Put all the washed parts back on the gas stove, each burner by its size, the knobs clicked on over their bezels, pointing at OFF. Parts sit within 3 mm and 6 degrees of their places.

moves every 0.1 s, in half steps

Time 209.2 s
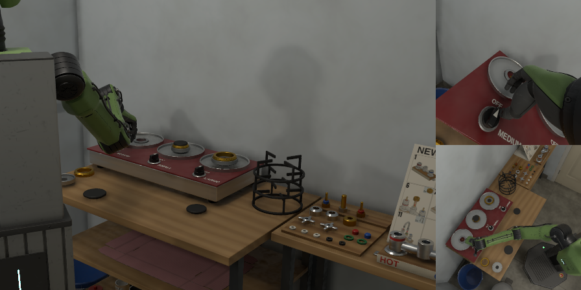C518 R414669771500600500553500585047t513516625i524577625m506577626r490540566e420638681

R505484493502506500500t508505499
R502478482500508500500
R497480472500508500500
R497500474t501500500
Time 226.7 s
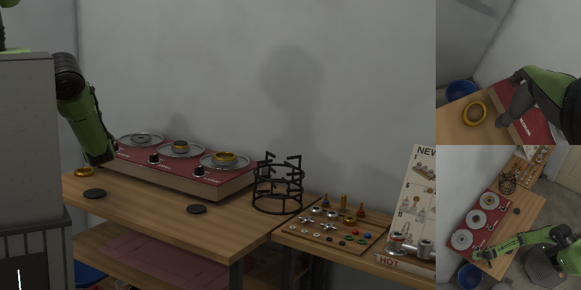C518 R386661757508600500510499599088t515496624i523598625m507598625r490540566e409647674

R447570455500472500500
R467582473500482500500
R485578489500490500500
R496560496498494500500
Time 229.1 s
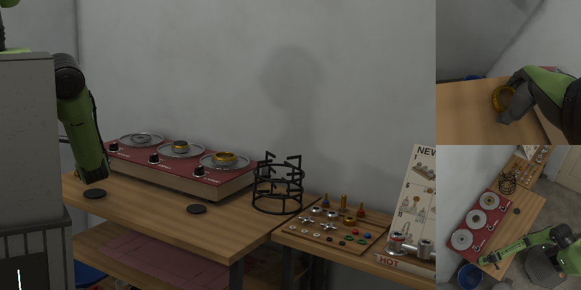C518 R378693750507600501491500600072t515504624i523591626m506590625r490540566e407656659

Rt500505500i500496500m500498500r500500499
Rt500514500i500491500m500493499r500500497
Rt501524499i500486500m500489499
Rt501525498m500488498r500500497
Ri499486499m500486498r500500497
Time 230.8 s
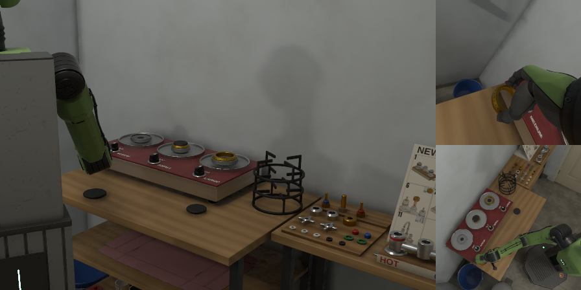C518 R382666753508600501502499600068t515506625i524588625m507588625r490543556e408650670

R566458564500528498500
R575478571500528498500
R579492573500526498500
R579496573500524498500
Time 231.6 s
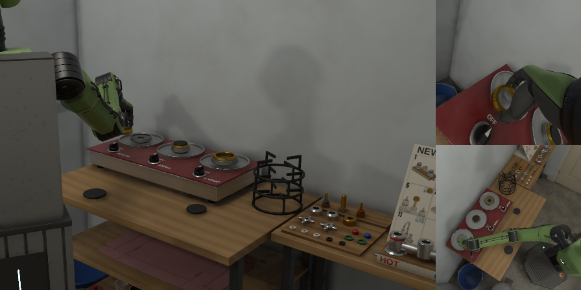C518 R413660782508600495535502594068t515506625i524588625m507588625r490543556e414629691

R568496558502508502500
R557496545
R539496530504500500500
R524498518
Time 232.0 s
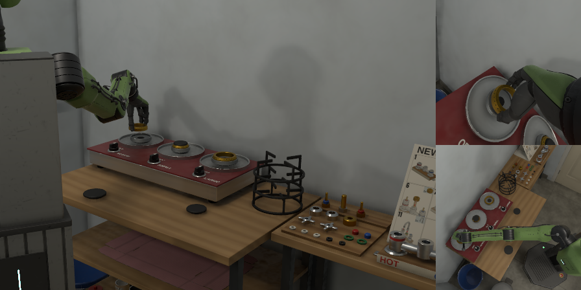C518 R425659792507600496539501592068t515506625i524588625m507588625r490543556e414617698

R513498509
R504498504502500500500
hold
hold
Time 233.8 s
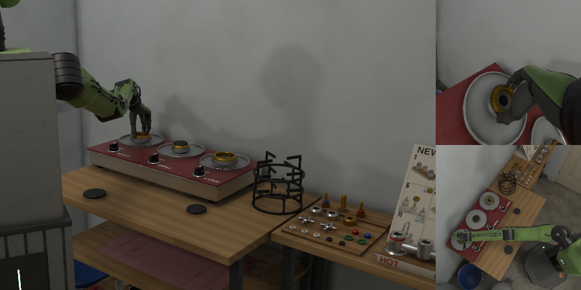C518 R426667793507600497538500592072t515503625i524590625m507590625r490543556e414617698

Ri500504500
hold
Rt500499500r500499503
R498496500t500499500r500498506
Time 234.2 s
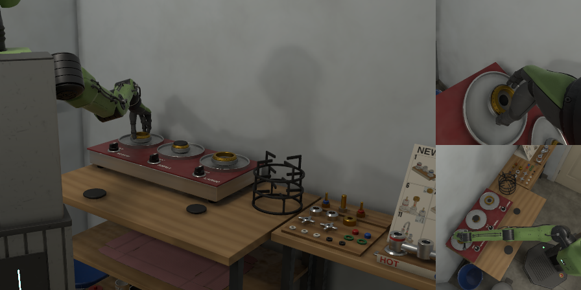C518 R426668793507600497538501592079t515500625i524594625m507594625r490542558e414617698

R498480500r500498506
R500460498500504500500t500503500i500496500m500496500r500499507
R502452482500510500500t500505500i500497500m500497500r500500504
R504456461500518500500t500502500i500497500m500497500
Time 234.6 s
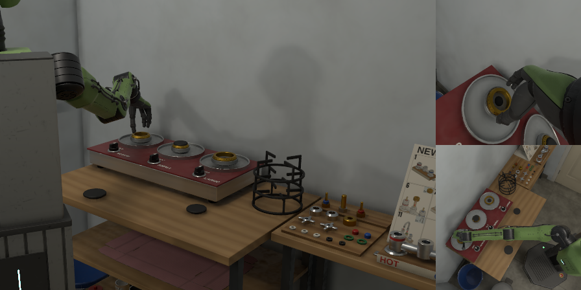C518 R426661792506600497541501591074t515502625i524591625m507591625r490540565e415618697

R504470439500526502500t500506500i500496500m500496500
R505482425500530502500t500500499i500499500m500499500
R504492417500532502500t500499500
R504496419500530502500
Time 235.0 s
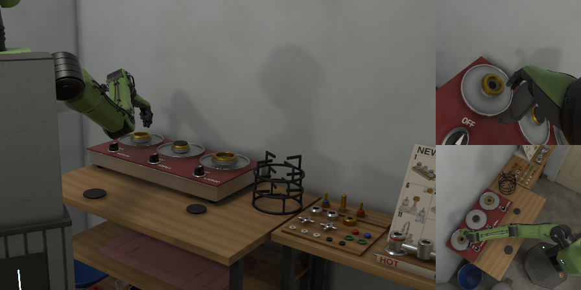C518 R427656777505600496558500581070t515504624i524590625m507590625r490540566e423628688

R502500436500524502500
R502502458500516500500
R500502480500508500500
hold
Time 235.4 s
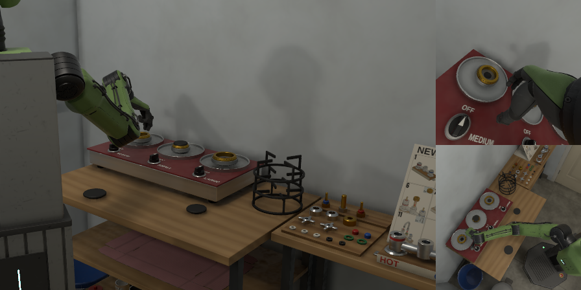C518 R427656768504600497568500573072t515503625i524590625m507590625r490540566e427633683

R500500500
hold
B500500499
B500500492
B500500479
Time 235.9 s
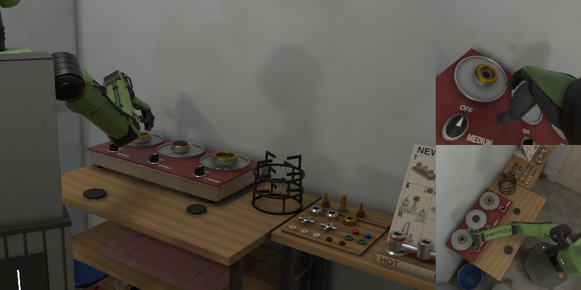C518 R429656767504600497569500572072t515503625i524590625m507590625r490540566e428633683

R502500498 B500500463
B500500449
R504498498500502500500 B500500438
R502498500 B500500430
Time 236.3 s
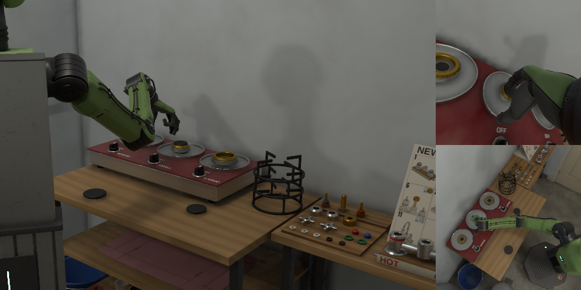C518 R456656755503600496580500560072t515503625i524590625m507590625r490540566e440633674

B500500425
R500500500 B500500424
B500500426
B500500432
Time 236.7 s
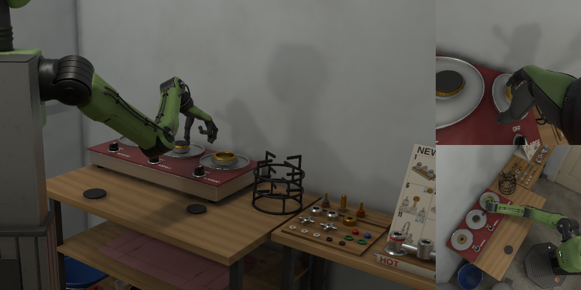C518 R490656732502600495591500542072t515503625i524590625m507590625r490540566e456633656

B500500441
R498500500 B500500453
B500500466
R496500502 B500500481
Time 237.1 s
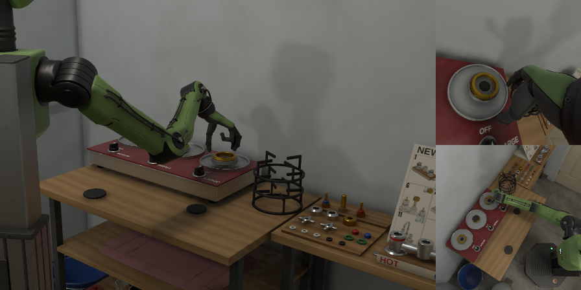C518 R506656716501600495595500530072t515503625i524590625m507590625r490540566e465633642

hold
R496498502500498500500
hold
R500500500500500500500
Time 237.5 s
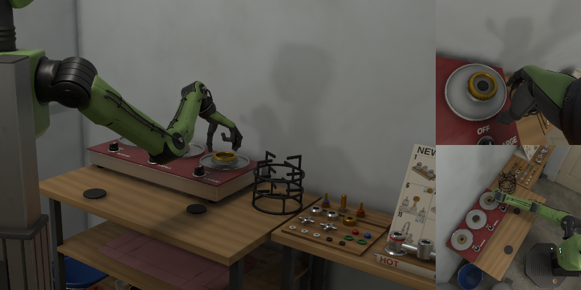C518 R507656715501600495595500530072t515503625i524590625m507590625r490540566e465633642

hold
hold
hold
R490504483500506498500
R480512462502510498500
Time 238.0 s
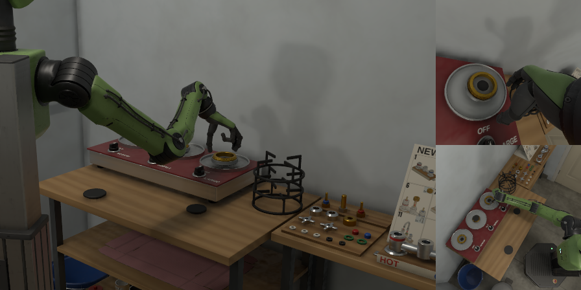C518 R506657714501600495596500529072t515503625i524590625m507590625r490540566e465633641

R470520439504516496500
R462522421504520496500
R455526410503522494500
R451530406503520494500
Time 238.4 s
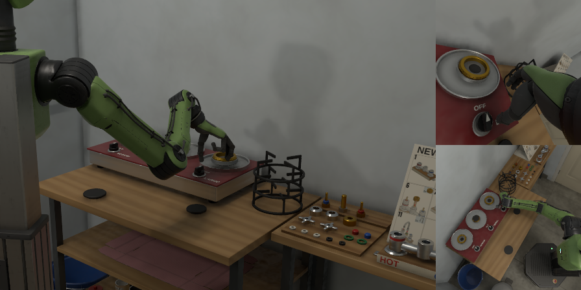C518 R499661699505600498599495516072t515503625i524590625m507590625r490540566e467639626

R450532402503518494500
R453536404502518496500
R459548412502524500500
R464560423503528506500
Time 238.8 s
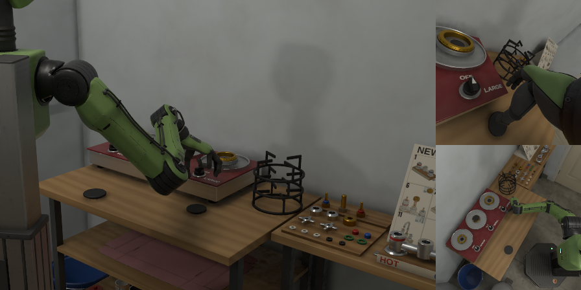C518 R489669680508600500600492502072t515503625i524590625m507590625r490540566e468643608

R477562448501530508500
R489554471499528508500
R497540488499522506500
R498528496500514504500
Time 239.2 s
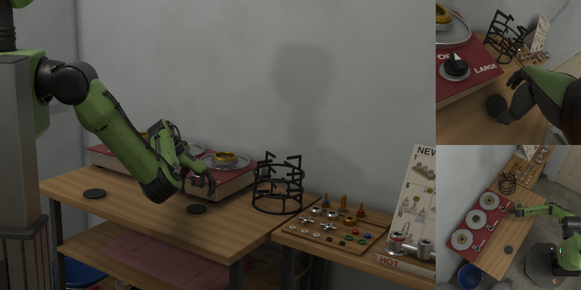C518 R486680672503600499598497482072t515503625i524590625m507590625r490540566e464646604

R500512498500508502500
hold
hold
hold
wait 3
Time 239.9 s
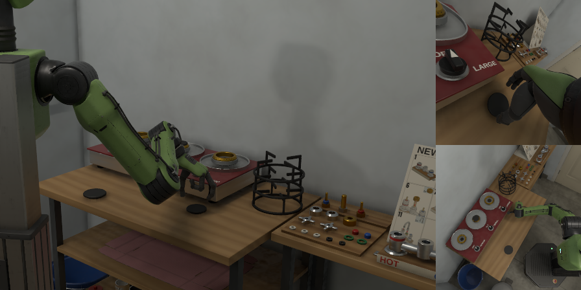C518 R486682672502600499598498479072t515503625i524590625m507590625r490540566e463647604

R500516500500496502500
R500530502500492502500
R500536500500486502500
R500532500502482502500
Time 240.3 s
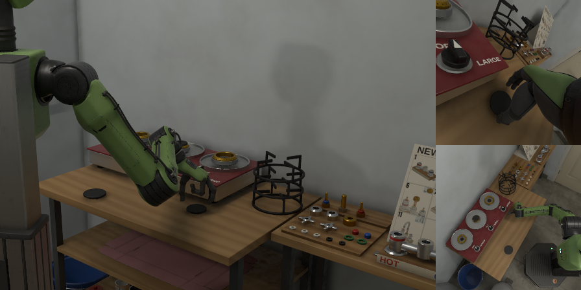C518 R486687672500600499599500484072t515503625i524590625m507590625r490540566e462647602

R500528500500482500500
R500524500500484500500
R500518500500486500500
R500514500500490500500t500503500i500496500m500496500
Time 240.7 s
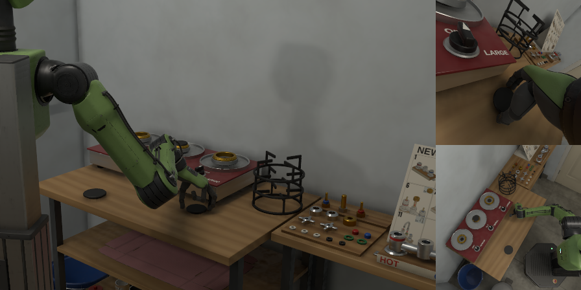C518 R486692672500600500600500496072t515503625i524590625m507590625r490540566e462647598

R500508500500494500500t500504500i500495500m500495500
R498506500500496500500t500504500i500495500m500495500
Rt500504500i500495500m500495500
Rt500504500i500495500m500495500
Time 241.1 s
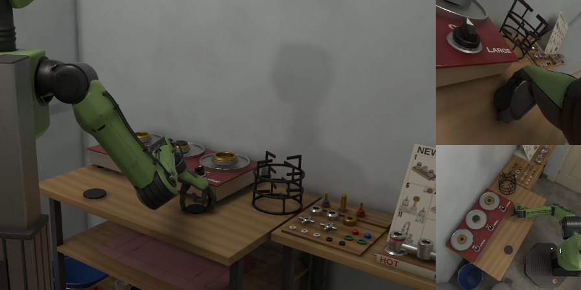C518 R486693672500600500600500500062t515507625i524584625m507585625r490540566e462647597

Rt500499500i500499500m500500501
Rt500505500i500498500m500498500
Rt500512500i499496500m500496500r500500497
Rt501516499i499494500m500494499
Rt501514499i499493500m500493499r500500497
Rt501514499i499491500m500492499r500500497
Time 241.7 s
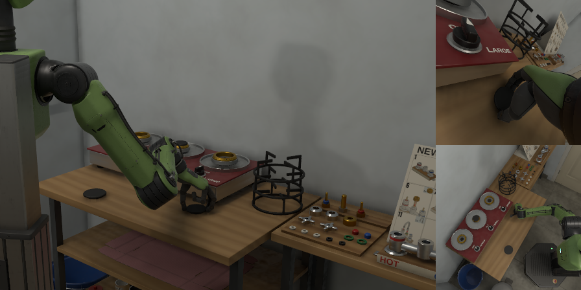C518 R486693672500600500600500500060t515509625i524583626m507584625r490541563e462647597

R500498500
R498482502500500498500r500500497
R496460504502498496500
R495432509501498492500t500515499r500501497
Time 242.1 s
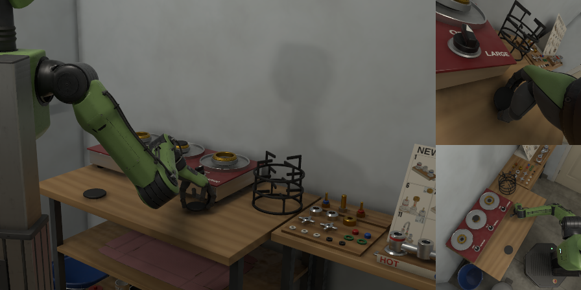C518 R486691672501600500600499500059t515509625i524583626m507584625r490541560e463647597

R498412516499496490500
R503404536499494492500
R507410556499490494500r500501498
R515422575500486498500
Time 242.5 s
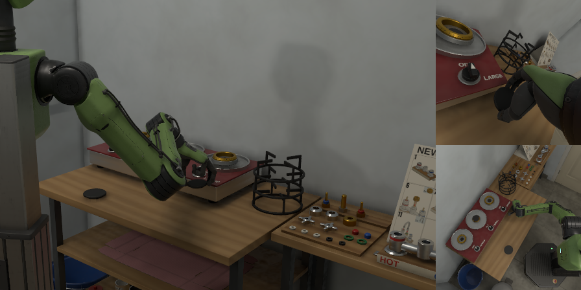C518 R487671679507600500600493505059t515509625i524583626m507584625r490542557e467644606

R520436586498482502500
R521446594498480504500
R524450598500478504500
R524452598500476504500
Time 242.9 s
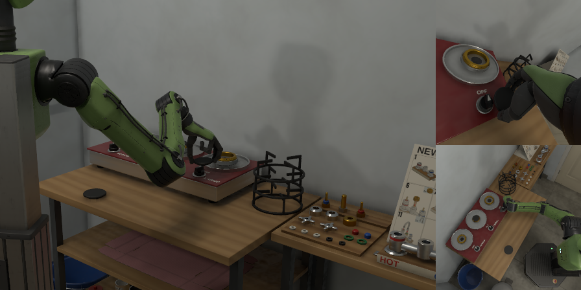C518 R492659698504600500598496518059t515509625i524583626m507584625r490542556e466641625

R524452598500474504500
R522456600500474504500
R522468600500472504500
R520500586500474504500
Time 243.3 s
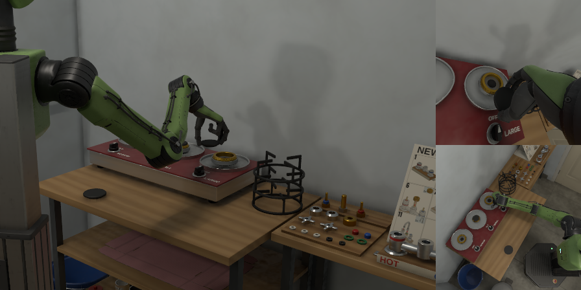C518 R497650718501600500593499537059t515509625i524583626m507584625r490542556e462634643

R515530567500480502500
R508544537502488502500
R503538514502494500500
R500524500
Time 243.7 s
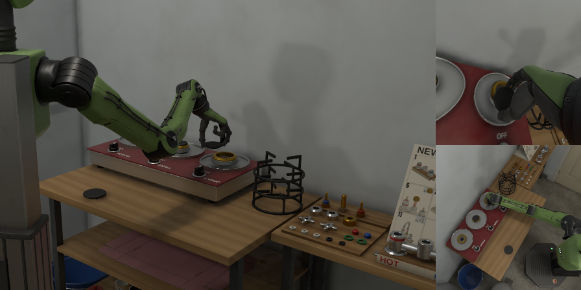C518 R499657728499600499589501546059t515509625i524583626m507584625r490542556e459633649

hold
hold
R500500500
B500500501
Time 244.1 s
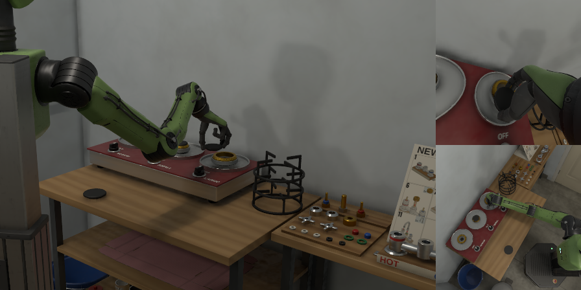C518 R499658728500600500589500546059t515509625i524583626m507584625r490542556e459633648

B500500509
B500500523
R496498502 B500500541
B500500556
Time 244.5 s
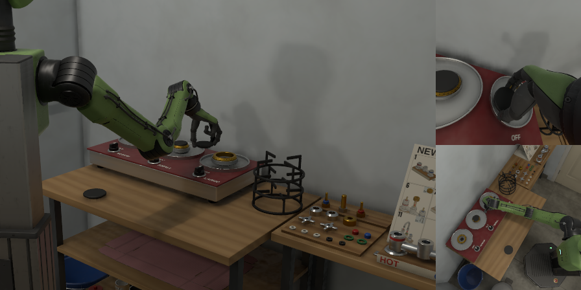C518 R487658738499600500585501553059t515509625i524583626m507584625r490542556e456633653

B500500566
R498500500 B500500571
B500500572
R498498498 B500500568
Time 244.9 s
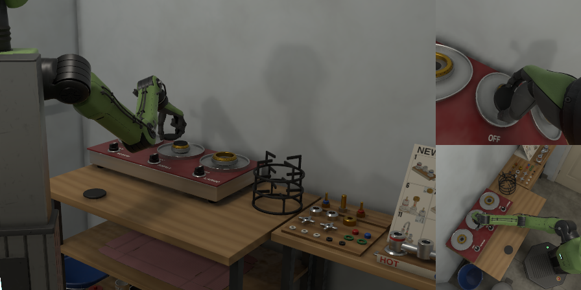C518 R454658759499600500572501569059t515509625i524583626m507584625r490542556e441633670

B500500559
B500500546
R502500500 B500500531
B500500514
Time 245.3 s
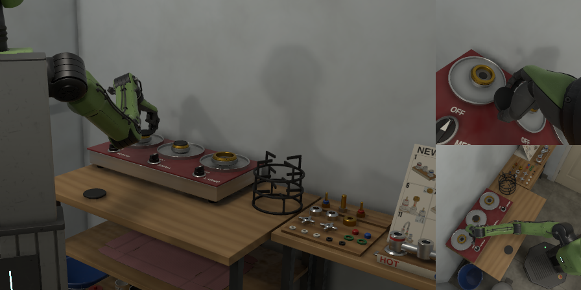C518 R433658769500600500563501578059t515509625i524583626m507584625r490542556e429633679

R504500500
hold
hold
R498498500
